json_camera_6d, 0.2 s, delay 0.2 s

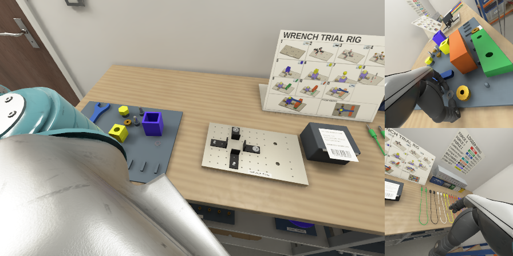R 548 96 145, 0 64 77, 76 -49 41, 96, tips 15 -12 123, 21 106 124, 4 106 125. L -458 24 653, 0 64 76, -94 27 -23, 14, tips 17 -25 107, 18 -66 108, 6 -43 74. Base. Head 50 50. Camera 517, 0 -65 -76
{"right": {"position": [0.548, 0.096, 0.145], "rotation": [-0.644, -0.587, 0.490, 0.765, -0.494, 0.413], "gripper": 0.096, "thumb": [0.015, -0.012, 0.123], "index": [0.021, 0.106, 0.124], "middle": [0.004, 0.106, 0.125]}, "left": {"position": [-0.458, 0.024, 0.653], "rotation": [0.351, 0.716, -0.604, -0.937, 0.267, -0.227], "gripper": 0.014, "thumb": [0.017, -0.025, 0.107], "index": [0.018, -0.066, 0.108], "middle": [0.006, -0.043, 0.074]}, "base": [0.000, 0.000, 0.000], "head": [0.868, 0.867]}

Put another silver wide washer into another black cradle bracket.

{"right": {"position": [0.548, 0.096, 0.145], "rotation": [-0.644, -0.587, 0.490, 0.765, -0.494, 0.413], "gripper": 0.096, "thumb": [0.015, -0.012, 0.123], "index": [0.021, 0.106, 0.124], "middle": [0.004, 0.106, 0.125]}, "left": {"position": [-0.458, 0.024, 0.653], "rotation": [0.351, 0.716, -0.604, -0.936, 0.268, -0.227], "gripper": 0.006, "thumb": [0.018, -0.031, 0.107], "index": [0.018, -0.058, 0.108], "middle": [0.006, -0.044, 0.073]}, "base": [0.000, 0.000, 0.000], "head": [0.866, 0.866]}
